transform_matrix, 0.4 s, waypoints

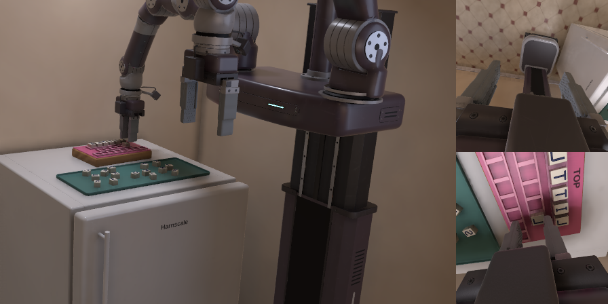R 33 -679 69, 0 -1 -100, 3 -100 1, 36. L 391 134 321, 0 0 -100, 0 -100 0, 94. Base. Camera 1075 960 554, -65 -72 -26, -76 65 8
right matrix: 1.000 0.029 -0.002 0.033 0.029 -1.000 -0.010 -0.679 -0.003 0.010 -1.000 0.069; gripper: 0.036
left matrix: 1.000 0.000 -0.002 0.391 0.000 -1.000 0.001 0.134 -0.002 -0.001 -1.000 0.321; gripper: 0.094
base: 0.000 0.000 0.000

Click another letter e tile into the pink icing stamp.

right matrix: 0.914 -0.406 0.001 0.024 -0.406 -0.914 -0.005 -0.565 0.003 0.004 -1.000 0.071
left matrix: 1.000 0.000 -0.001 0.391 0.000 -1.000 0.000 0.134 -0.001 0.000 -1.000 0.321
